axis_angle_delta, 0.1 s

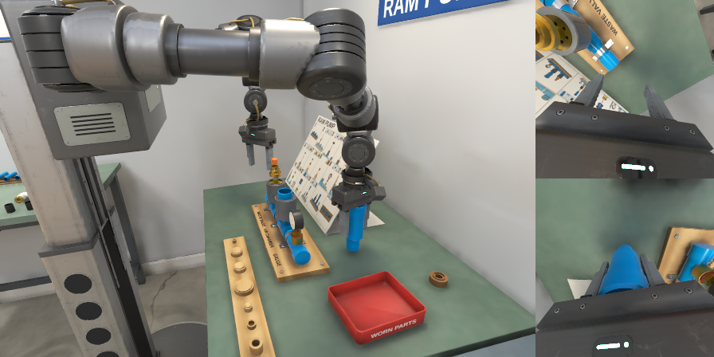R 576 -194 79, 0 0 -100, -96 -29 0, 52. L 407 142 160, 0 0 -100, -60 80 0, 71. Base. Camera 252 -779 491, 17 91 -38, 97 -21 -6

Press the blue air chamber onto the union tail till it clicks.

right position: -2.4 1.8 4.1; rotation: -0.11 0.06 0.99 0.5; gripper: 3.7
left position: -0.1 0.0 0.0
base: 0.0 0.0 0.0
